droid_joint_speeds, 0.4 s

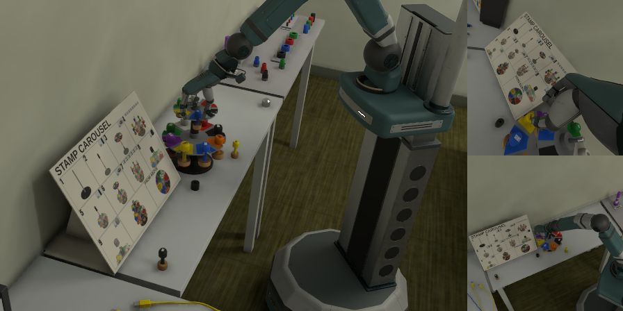R joints 1 29 107 4 8, 654 14 230, 5 8 -100, 99 -12 4, 24, tips 15 20 124, 15 74 125, 6 44 71. Torso joints 702. Base. Camera 1073 1408 1071, -31 -77 -55, -95 31 9

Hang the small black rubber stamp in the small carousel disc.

[-0.29, 0.38, -0.24, -0.37, 0.70, 0.75, 0.000, 0.000, 0.000, 0.000, 0.000, 0.000, 0.000, -0.003, 0.004, 0.000, 0.000, 0.000, 0.000]
